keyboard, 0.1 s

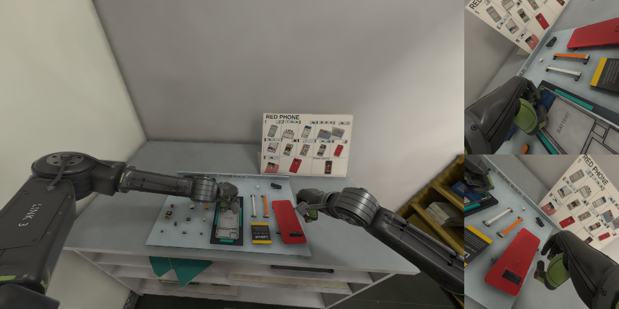R 242 486 304, 0 100 1, -7 -1 100, 5, tips 17 33 106, 18 61 108, 6 44 75, -10 40 66, -21 39 60. L -10 539 371, 2 100 3, -57 3 -82, 3, tips 17 -34 102, 19 -60 104, 6 -44 73, -10 -40 65, -21 -39 58. Base. Camera 558, 0 61 80, 100 0 0

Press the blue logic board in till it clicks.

R> f1 w1 L> r9 w1 x3 middle 0 0 -1 little 0 0 -1 B 0 0 -0.1
